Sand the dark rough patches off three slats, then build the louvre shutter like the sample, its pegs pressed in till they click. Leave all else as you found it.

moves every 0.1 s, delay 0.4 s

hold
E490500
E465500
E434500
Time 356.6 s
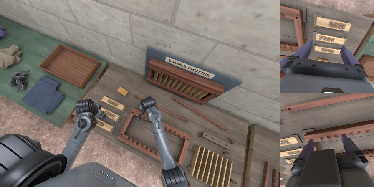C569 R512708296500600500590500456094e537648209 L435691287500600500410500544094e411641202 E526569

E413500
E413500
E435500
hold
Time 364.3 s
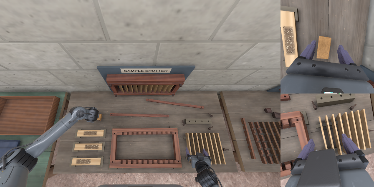C569 R586708233520585549598480493094e632605209 L404718296463591518516488598072e377624232 E500569

hold
R499502499497500501489 L501502499499500497500
R499503498494500503469 L502504499497500494500
R499505498490500504500 L502505499496500491500
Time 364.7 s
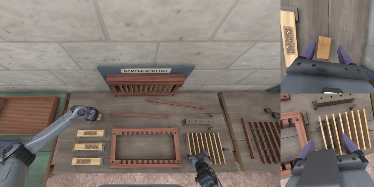C569 R586708233521585549598480493094e632605209 L404718296463591517516488598072e377622235 E500569

R499506496487500505460 L503506499495500488500
R498506496486500506461 L503507498494500487500
R498506495485500506460 L503507497494500486500
R499506494485500506472 L503506498494500487500
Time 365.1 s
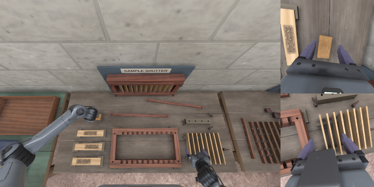C569 R586709233518588544598483495087e633603210 L405719296469594514515490598072e376622235 E500569

R499506494485500506500 L503505498495500489500
R500505495486500506500 L503504499496500491500
R500505495487500505500 L502503499497500494500
R500504496489500504500 L501501499499499497500
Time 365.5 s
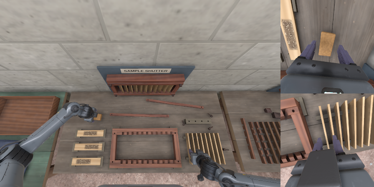C568 R585712231510596524599490498030e637592212 L406722294488599506514496599072e375620234 E500569

R499502497493500503500
R500501498496500501500 L499500499500500500500
L500500500
hold
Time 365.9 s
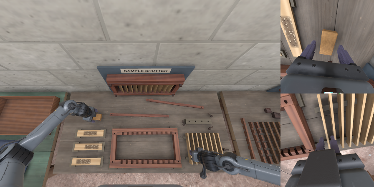C568 R585714229502600505600498499023e638588215 L407724294500600500514500599072e375620235 E500569

hold
hold
L499509501
L499518502500501500500
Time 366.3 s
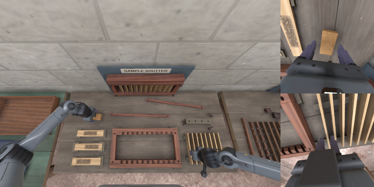C568 R585715228500600500600500499023e638588217 L407724294500600500513500599072e375620235 E500569

R500500500 L500520501
L500517501
L499510500
L500503500
hold
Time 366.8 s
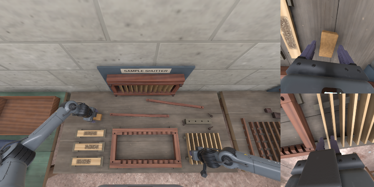C568 R585715228500600500600500499023e638589217 L407728294500600500514500599072e377622236 E500569

L500500500500500500460
L500500500500500500460
L500500500500500500460
hold
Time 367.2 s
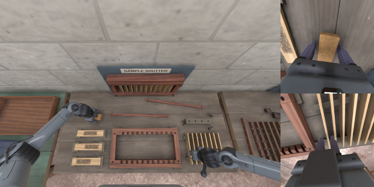C569 R585715228500600500600500499023e638589217 L407733294500600500514500599072e379624237 E500569

L500500500500500500460
L500500500500500500490
L500500500500500500490
L500500500500500500490
hold
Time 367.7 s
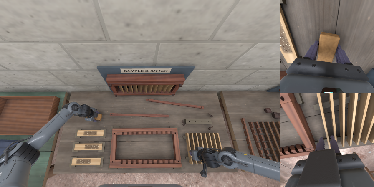C568 R585715228500600500600500499023e638589217 L407733294500600500514500599056e379624237 E500569

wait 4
L499489498
L496479494500499500500
L486482481500497500500
L477491466500496500500
L472498458500496500500
L471500458500495500500
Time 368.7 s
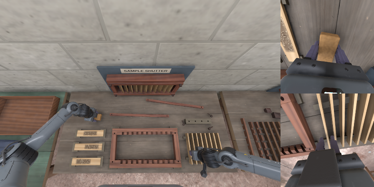C569 R585715228500600500600500499023e638589217 L407729294500600500514500599053e378623236 E500569

L472500460500495499500
L474502461500496500500
L479505470500497500500
L487508481500498500500
